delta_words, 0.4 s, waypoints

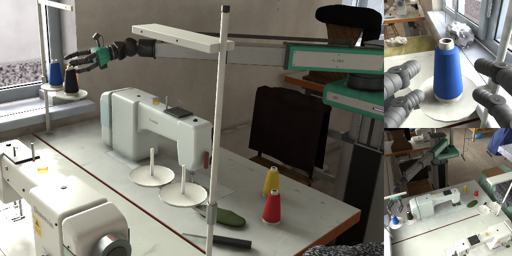R -444 429 1709, -86 21 -47, -48 0 88, 55, tips 18 -36 147, 18 35 147, -18 35 147, -18 -35 147. Camera 735, 2 37 93, 100 -4 0

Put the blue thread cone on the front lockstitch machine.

R left 33 down 1 near 19 tipaway 0 open 1i500500500m500500500r500500500
